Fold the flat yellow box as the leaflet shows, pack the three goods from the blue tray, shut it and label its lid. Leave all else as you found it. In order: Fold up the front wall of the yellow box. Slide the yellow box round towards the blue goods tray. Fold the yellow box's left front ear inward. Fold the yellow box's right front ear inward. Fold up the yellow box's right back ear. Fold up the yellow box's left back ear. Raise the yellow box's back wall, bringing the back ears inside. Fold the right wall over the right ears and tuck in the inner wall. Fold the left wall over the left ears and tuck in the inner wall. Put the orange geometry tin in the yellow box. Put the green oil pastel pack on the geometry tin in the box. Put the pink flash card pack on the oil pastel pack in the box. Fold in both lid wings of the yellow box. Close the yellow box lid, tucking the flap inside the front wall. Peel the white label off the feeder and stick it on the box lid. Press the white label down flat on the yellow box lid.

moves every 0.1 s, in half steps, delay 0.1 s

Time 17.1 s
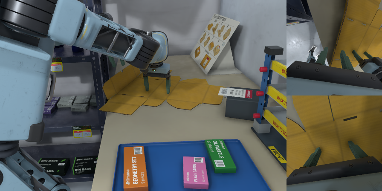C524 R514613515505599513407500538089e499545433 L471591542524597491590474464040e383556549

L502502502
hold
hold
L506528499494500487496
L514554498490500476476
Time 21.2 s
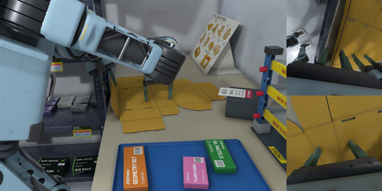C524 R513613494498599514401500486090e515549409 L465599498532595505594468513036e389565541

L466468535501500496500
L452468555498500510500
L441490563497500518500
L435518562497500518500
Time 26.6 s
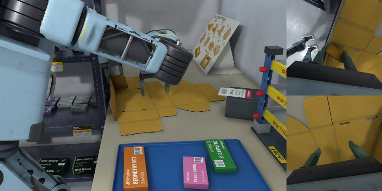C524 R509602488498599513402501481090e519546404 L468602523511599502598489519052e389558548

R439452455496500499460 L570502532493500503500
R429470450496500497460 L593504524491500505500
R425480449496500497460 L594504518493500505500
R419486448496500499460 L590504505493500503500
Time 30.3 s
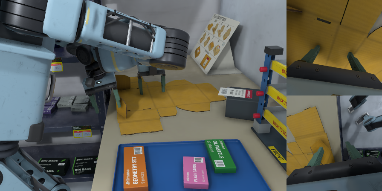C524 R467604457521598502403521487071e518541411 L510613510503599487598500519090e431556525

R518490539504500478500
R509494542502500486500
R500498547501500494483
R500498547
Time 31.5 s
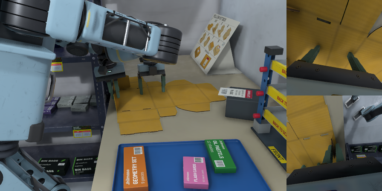C524 R471603478510599501401510487010e515540418 L510613510503599487598500519090e431556525

hold
hold
R498502500500500500495
hold
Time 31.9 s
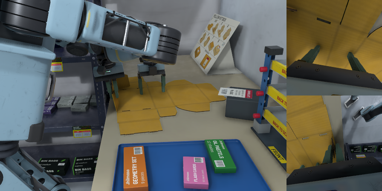C524 R470603478511599501401511487011e514540419 L510613510503599487598500519090e431556525

hold
hold
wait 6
R500502500499498504510
R508500501
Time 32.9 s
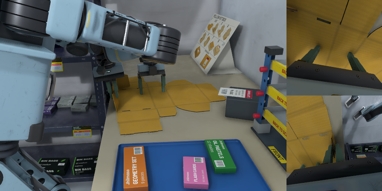C524 R470603478512599501401512488010e514540419 L510613510503599487598500519090e431556525

R516500501500500502528
R519500497
R515500492500500502518e512490488
R514500486
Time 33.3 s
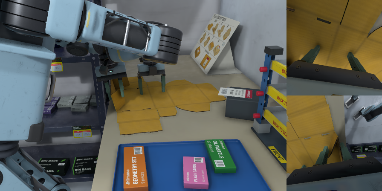C524 R472603478511599501401511487039e515540418 L510613510503599487598499519090e431556525

R515500480500500500500
R511500486
hold
hold
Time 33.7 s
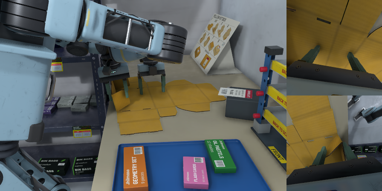C524 R475602475510599501401510487052e518538414 L510613510503599487598499519090e431556525

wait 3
R502502502
hold
hold
R506502479
R510500455
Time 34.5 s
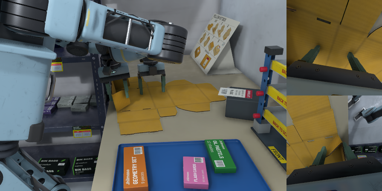C524 R475602474510599501401510487052e518538414 L510613510503599487598499519090e431556525

R510496439501500496500
R509492437501500492500
R513496447
R518502465
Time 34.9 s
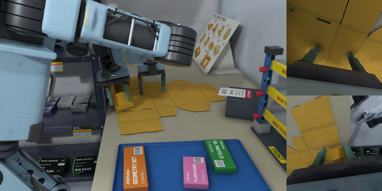C524 R477601461514599502402514487052e522538405 L510613510503599487598499519090e431556525

R527504474500512502500
R532504479500526502500
R533506483502534502500e510498467
R535506488502536502460
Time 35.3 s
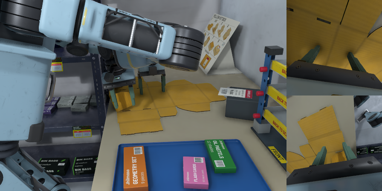C524 R483602456513599501401513500052e525538397 L510613510503599487598499519090e431556525

R538506492502538502460
R537506494501538504460
R537504496504538503468
R537504496504538503500
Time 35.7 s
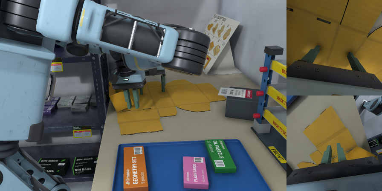C524 R491603454510599499405510528011e526538390 L510613510503599487598499519090e431556525

R539506496502538502500
R539506496502538502500
R537506496502538502500
R537506496503538505500
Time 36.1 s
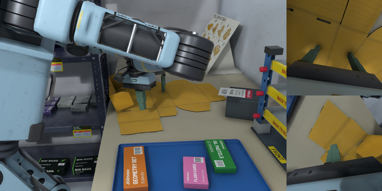C524 R499604453508600498417508555000e527540385 L510613510503599487598499519090e431556525

R539506498504538503500e501498480
R539504498502538502500e503496484
R539504496502538502500
R537506496504538503500
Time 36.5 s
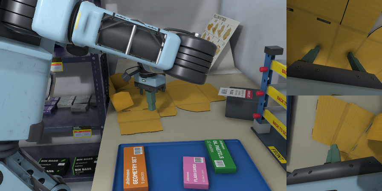C524 R507605452505600498436505576000e527540381 L510613510503599487598499519090e431556525

R537506498504538503500
R537506496502538502500
R537504496502538502500
R537504496501538504500
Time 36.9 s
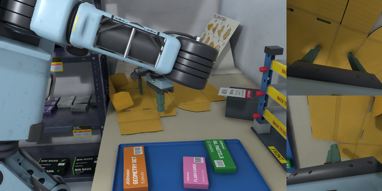C524 R515606452503600499461502592000e527541377 L510613510503599487598499519090e431556525

R533504497503538505500
R525504498504534503500
R512504500502520500500
R504502501e502494502
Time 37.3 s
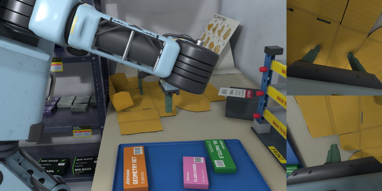C524 R521607451500600500486499599000e526542374 L510613510503599487598499519090e431556525

hold
hold
hold
hold
R505526505
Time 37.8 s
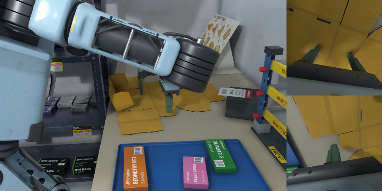C524 R521607451500600501487499599000e526541374 L510613510503599487598499519090e431556525

R507546507
R505544507
R502526511500502500500
R499512516
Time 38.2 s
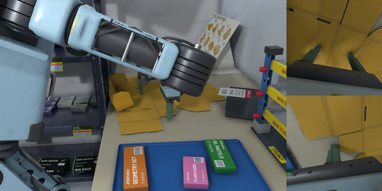C524 R522613452500600500486500599000e525544376 L510613510503599487598499519090e431556525

R497506520500500500500
R497504520
hold
R499500508
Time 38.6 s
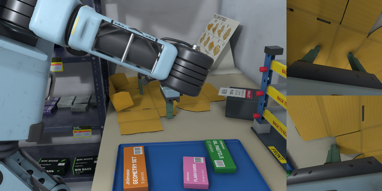C524 R522614454500600500487500599000e525545379 L510613510503599487598499519090e431556525

R501496508
R499494508
R499490508
R499484508 L496516497
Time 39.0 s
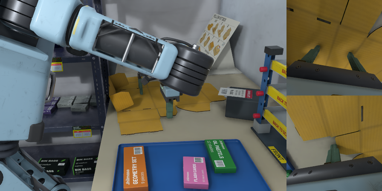C524 R522614455500600499487501599000e525545379 L510613510503599487598500519090e431556525

R498476510
R498470514
R497468518
R498466524
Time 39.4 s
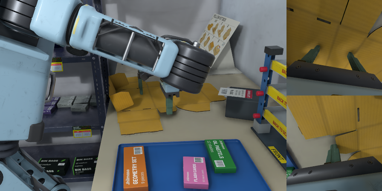C524 R522609455500600499487501599000e525543379 L510613510503599487598500519090e431556525

R497466528
R496470534508500501500e506486515
R496476536512500502500
R495484540518500503500
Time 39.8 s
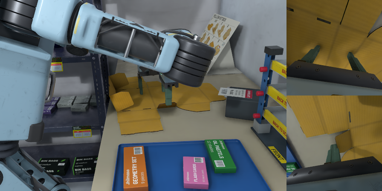C524 R521602459500600500487500599000e526540382 L510613510503599487598499520090e431556525

R495492544522500504500
R495500544524500502500
R496502546524500502500
R494510546518500503500
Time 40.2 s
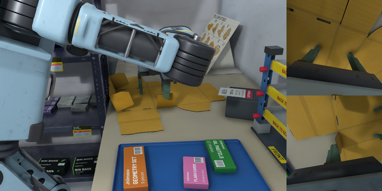C524 R520599468498599515487485598000e526541383 L510613510503599487598500520090e431556525

R494516546510500502500
R496524546502500500500
R497530542496500499500 L496512497498498502500
R496536534490500498500 L499498504499486504500
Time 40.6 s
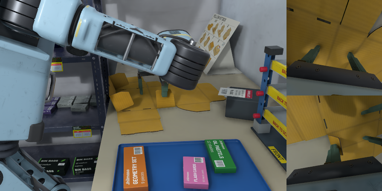C524 R519602478497597523488477597000e524544388 L510613510503599487598500520090e431556525

R496536526488500498500 L500482512499472504500
R497534518492500499500 L503468521502464502500
R498530510e493504519 L504462523502462502460
R500524502 L504470527501464504460
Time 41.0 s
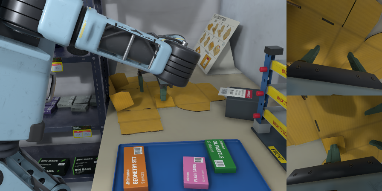C524 R518610484498599516487484598000e521547398 L510610512503599488593501536090e431555526

R502518500 L503478533501464504460
R500512498 L500488538501464504460
R500512498 L499498542504464503460
L499504544504464503460
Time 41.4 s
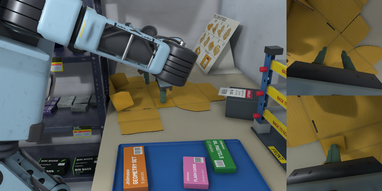C524 R518612485498599517487483598000e520547399 L510604519504599490580503560041e431553528

L499504542502464502500
L499504542502464502500
L499504542503464505500
L501504543503464505500
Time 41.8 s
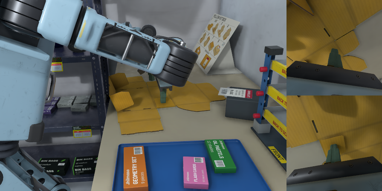C524 R518612485498599516487483598000e520547399 L510605528504600493560503580000e430553529

L501504543502466502500
L499504542502464502500
L497504542504464503500
L499506542504464503500
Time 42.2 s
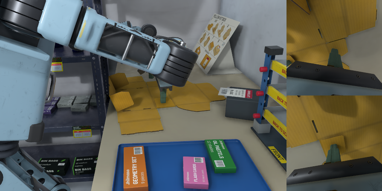C524 R518612485498599516487483598000e520547399 L510605538503600495536503593000e431551530

L499504542502464502500
L501504543502464502500
L499504542503464505500
L498504534503466505500
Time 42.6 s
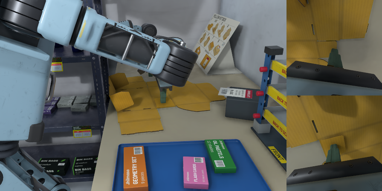C524 R518612485498599516487483598000e520547399 L509606547502600498509502600000e433548530

L500502526502468502500
L502504514502480502500
hold
L502500502500500500500
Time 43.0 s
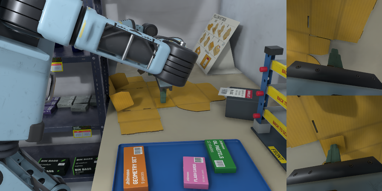C524 R518612485498599516487483598000e520547399 L509607553500600499487501599000e436545529

hold
hold
L500502500500500500500
hold
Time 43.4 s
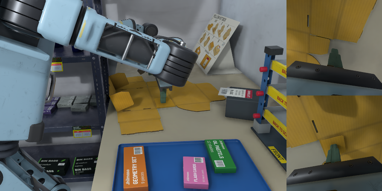C524 R518612485498599516487483598000e520547399 L509607553500600499487501599000e436544529

hold
L504526501
L506548499500498500500
L507544495
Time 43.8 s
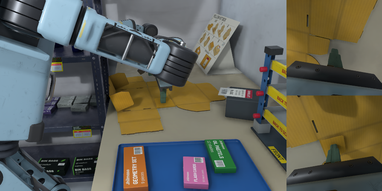C524 R518612485498599516487483598000e520547399 L509609553500600499487501599000e437545528

L505524493
L504512487
L503506482
L503506482
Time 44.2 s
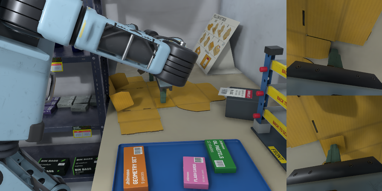C524 R518612485498599516487483598000e520547399 L510614552500600500486500599000e440544525

L502504490
L501500492
L501498494
L501494494
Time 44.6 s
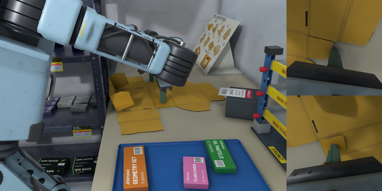C524 R518612485498599516487484598000e520547399 L510614550500600500486500599000e438546525

L503490494
L503486492
L504480490
L502474488
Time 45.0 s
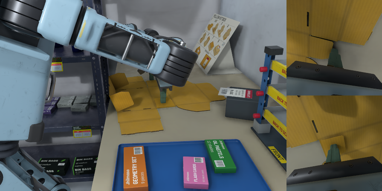C524 R518612484498599516487484598000e520547399 L510612550500600500486500599000e438546526

L503470484
L503468480
L506468475e494496509
L507472471494500499500
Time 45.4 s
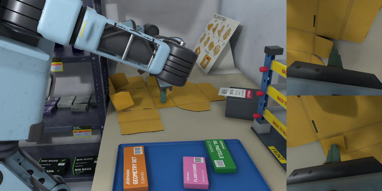C524 R518612484498599516487484598000e520547399 L510606548500600500486500599000e436547528

L506476466490500498500
L507484461482500499500
L507492457478500498500
L507498457476500496500
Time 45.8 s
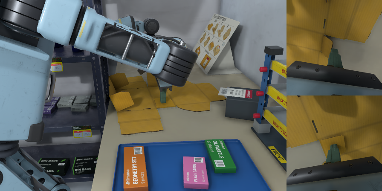C524 R518612484498599516487484598000e520547399 L511600542501600494486506599000e436546528

L507502459476500496500
L507510457482500497500
L508516455490500498500
L508526455498500500500
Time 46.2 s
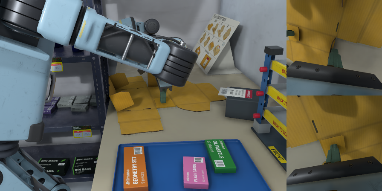C524 R518612484498599516487484598000e520547399 L513600532503598478486522597000e436548527

L507532461504500501500
L505534468510500502500
R500508498498500502500 L504536474512500502500
R502484500493498507500 L503536484508500501500
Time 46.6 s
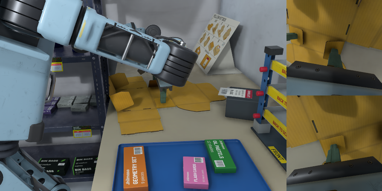C524 R518612484498599516487484598000e520547399 L514606523503598480487520597000e436552522

R506454501490498512540 L501532492
R508434501489498514500 L501522496
R507434495487498516500 L500512498
R513438486487498516500
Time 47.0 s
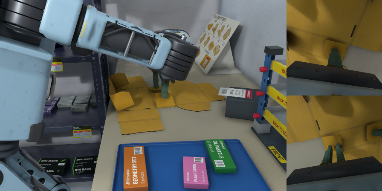C524 R519604484490599510487489599020e521543402 L515612521502599484486516598000e437554520

R518444477487500516500 L498508500
R519466471487500516500
R517486470489498514500
R512498480492498509500
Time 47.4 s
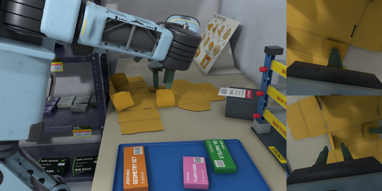C524 R522592480479598500487497599040e523537403 L515612521503599484486516598000e437554520

hold
hold
hold
hold
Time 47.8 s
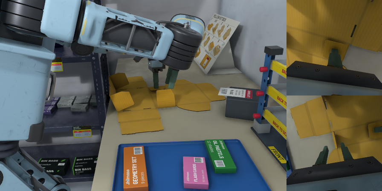C524 R523592477475597497486500599040e523537403 L515612521503599484486516598000e437554520

R500526500499500506500
R500550502498500510500e490516512
R498552502498500512500e487516514
R500534502498500510500
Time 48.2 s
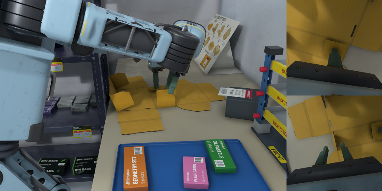C524 R523599477470595496487500599040e522539404 L515612521503599484486516598000e437554520

R500518500
R500508500500500502500
hold
R500500500500500500460
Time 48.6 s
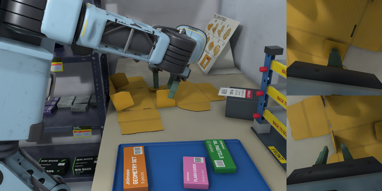C524 R523602477467594495487500599040e521541406 L515612521503599484486516598000e437554520

hold
hold
hold
hold
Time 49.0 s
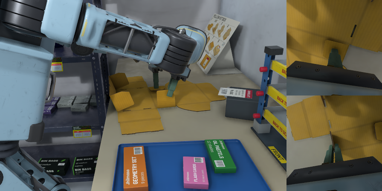C524 R523602477467594495487500599004e521541406 L515612521503599484486516598000e437554520

hold
L498506498500502502500
L498492498500506500500
L500476500500514500500
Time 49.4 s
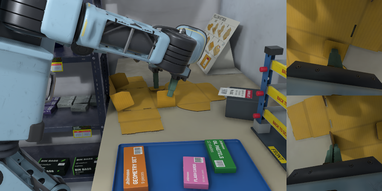C524 R523602477467594494486501599002e521541406 L515612521502599485487516598000e437554520

L502464502500524498500
R500500500502500498500 L500458502502532498500
R495498495502500486500 L497462504502536498500
R489492490503500470500 L497462504502536498500
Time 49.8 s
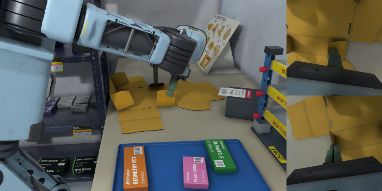C524 R523602477468595496486500599002e521541406 L514604521500599486507514599000e437552522

R486490489504500462500 L495464505502536498500
R485490493504500462500 L495462507505536497540
R482492497504498462500 L493462507503536496540
R482492499505498460500 L491466507502536498540
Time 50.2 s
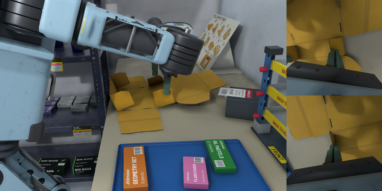C524 R520599476494600500487500599002e524539399 L513596523499599488534511594010e437549524

R480494499505500460500 L485468508502536498540
R480494497505500460500 L481470507502536498540
R480496497505500460500e498494512 L472478508504536499540
R480498499505500460500e497496520 L466484507504536499540
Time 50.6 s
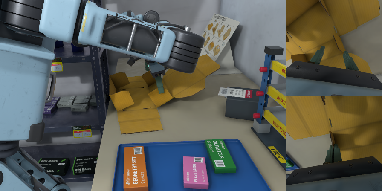C524 R515597475522597504487499599002e524539398 L510589524498600491558509581068e435547528

R480500499505500460500 L465492504502536498534e468504531
R480502499502498462500 L463496504502536498500e466498535
R480504499502498462500 L463496504503536496500e465490539
R480504497504500462500 L463498502502536498500e465486539
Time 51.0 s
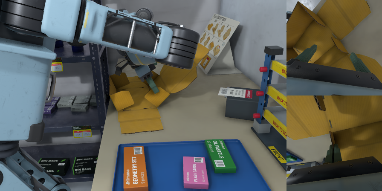C524 R511597475549587507486499599002e523538403 L502587525497600495578505562109e428547535

R478506496504500462500 L463498504502534498500e465484537
R480508497504500464500 L463498504502534498500e464490531
R488506500502500478500 L461498504502536498500
R496504499499500492500 L463498502502536498500
